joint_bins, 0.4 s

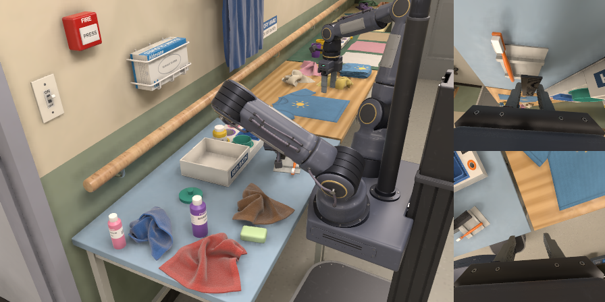R joints 29 -4 3 107 -19 68 -10, 314 -409 223, 0 0 -100, -17 -99 0, 58. L joints 4 53 37 125 41 -16 79, 369 -102 66, 22 -67 -71, 95 31 0, 31. Torso joints 450. Base. Camera -179 1089 830, 48 -72 -50, -84 -54 -4

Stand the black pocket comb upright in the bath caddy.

128 128 128 128 128 128 128 134 103 99 105 121 138 160 110 63 128 128 128 128
